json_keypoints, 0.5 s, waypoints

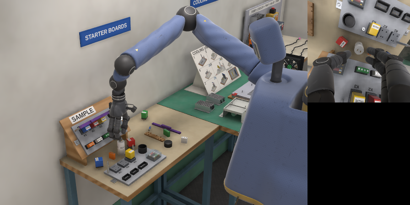R 696 171 112, 0 1 -100, -19 98 1, 42, tips 0 -33 176, 15 31 178, -15 32 177. Camera -344 1392 1069, 51 -74 -45, -83 -56 -1
{"arm": {"points": [696.0, 169.2, 231.7, 702.0, 140.6, 111.3, 690.3, 201.4, 112.2], "thumb": [0.0, -33.0, 176.4], "index": [15.2, 31.5, 177.8], "middle": [-15.2, 31.5, 177.5]}}

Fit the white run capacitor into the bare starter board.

{"arm": {"points": [694.2, 169.3, 182.8, 700.5, 140.5, 62.4, 688.6, 201.8, 63.3], "thumb": [0.0, -33.3, 176.4], "index": [15.2, 31.5, 177.7], "middle": [-15.2, 31.9, 177.6]}}
